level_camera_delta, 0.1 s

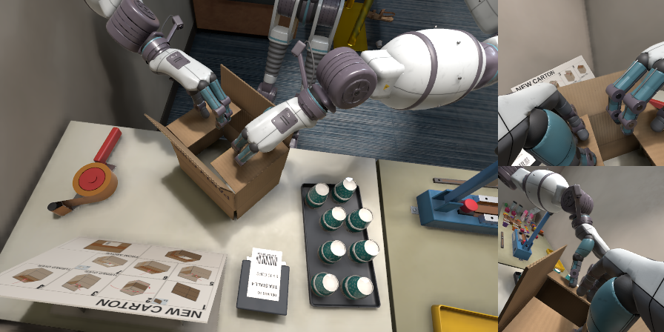R -68 524 403, 34 88 -32, 65 -47 -60, 57, tips 21 16 154, 30 93 154, 6 94 154. L 10 530 322, -36 92 16, 67 14 73, 19, tips 26 -34 156, 30 -74 155, 6 -74 154. Base. Camera 784, 3 89 45, 100 -3 0

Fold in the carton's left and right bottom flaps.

R499506500500500500503t499498499i500500500m500501500 L500503499500500500497t495496499i500501499m500500500 B500500500
